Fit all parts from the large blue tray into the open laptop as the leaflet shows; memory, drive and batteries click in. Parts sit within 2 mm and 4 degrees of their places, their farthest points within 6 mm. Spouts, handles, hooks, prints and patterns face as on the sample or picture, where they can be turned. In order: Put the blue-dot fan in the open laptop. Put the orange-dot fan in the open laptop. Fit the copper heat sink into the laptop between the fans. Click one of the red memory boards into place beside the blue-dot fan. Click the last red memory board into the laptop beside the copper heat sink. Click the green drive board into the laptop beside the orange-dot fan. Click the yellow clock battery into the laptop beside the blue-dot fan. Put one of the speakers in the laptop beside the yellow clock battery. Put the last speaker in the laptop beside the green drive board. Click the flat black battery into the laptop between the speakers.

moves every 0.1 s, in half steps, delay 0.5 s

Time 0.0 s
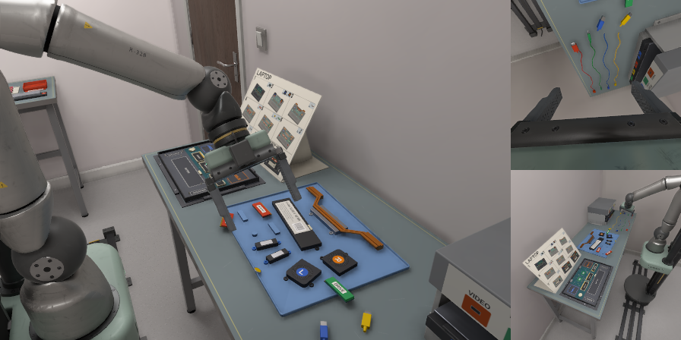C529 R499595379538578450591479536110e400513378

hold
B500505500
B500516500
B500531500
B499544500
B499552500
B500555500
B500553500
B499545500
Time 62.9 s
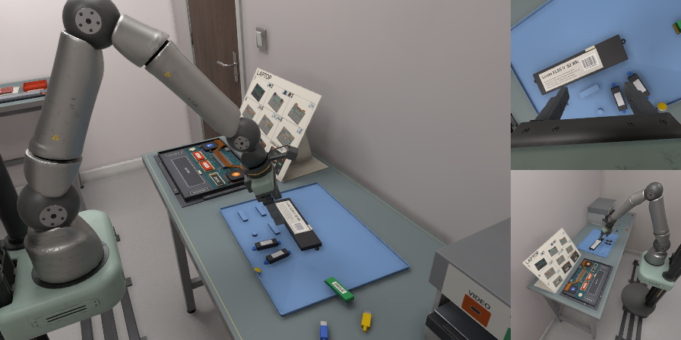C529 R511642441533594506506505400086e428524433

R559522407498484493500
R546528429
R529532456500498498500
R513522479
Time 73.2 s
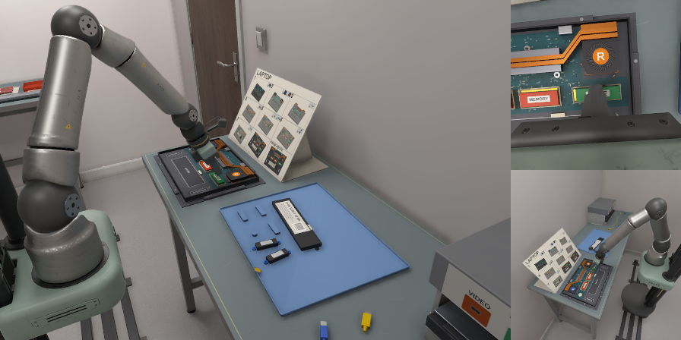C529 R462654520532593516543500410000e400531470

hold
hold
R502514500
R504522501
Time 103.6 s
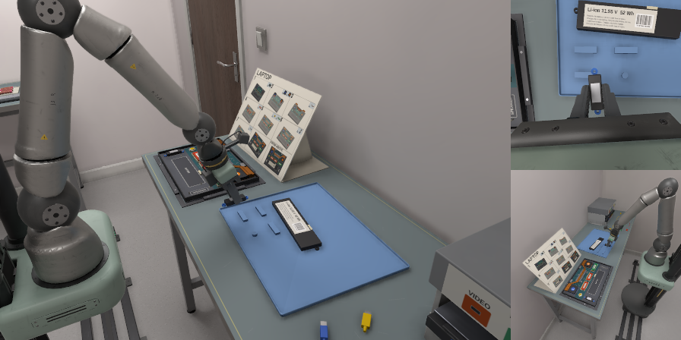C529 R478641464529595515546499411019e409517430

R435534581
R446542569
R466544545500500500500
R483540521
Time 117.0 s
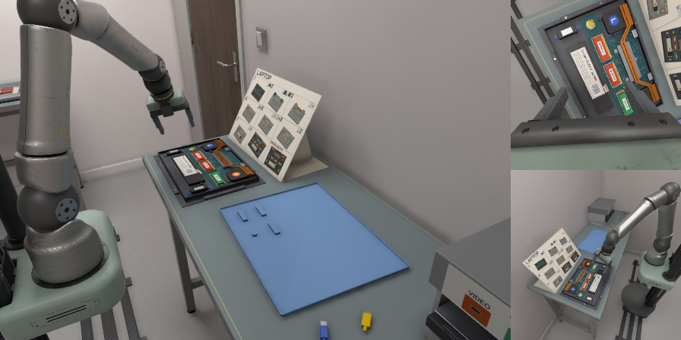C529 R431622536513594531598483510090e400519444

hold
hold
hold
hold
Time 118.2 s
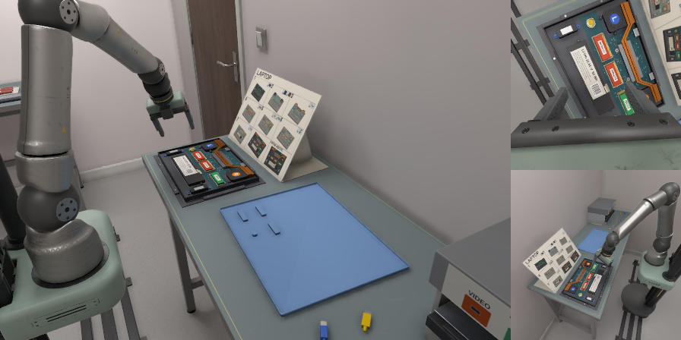C529 R431622536513594531598483510090e400519445

done
